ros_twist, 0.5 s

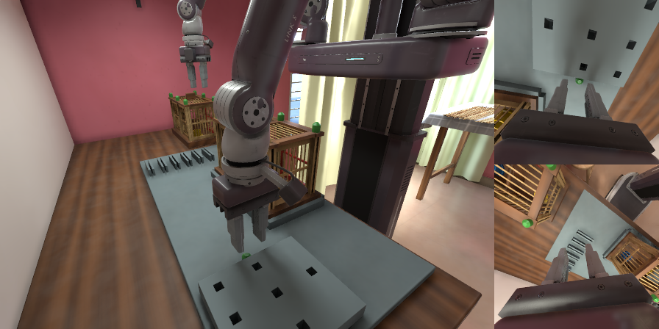R 365 -401 1055, -1 1 -100, -69 73 2, 34. L 502 170 854, -1 0 -100, 100 3 -1, 34. Base. Camera 650 434 1137, -45 -79 -43, -86 51 -3

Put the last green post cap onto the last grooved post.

right_twist: {linear: {x: 0.007, y: -0.017, z: -0.015}, angular: {x: 0.00, y: -0.02, z: 0.04}}
right_gripper: {position: 0.034}
left_twist: {linear: {x: 0.010, y: -0.011, z: -0.030}, angular: {x: 0.01, y: 0.00, z: -0.05}}
left_gripper: {position: 0.034}
cmd_vel: {linear: {x: 0.000, y: 0.000}, angular: {z: 0.000}}
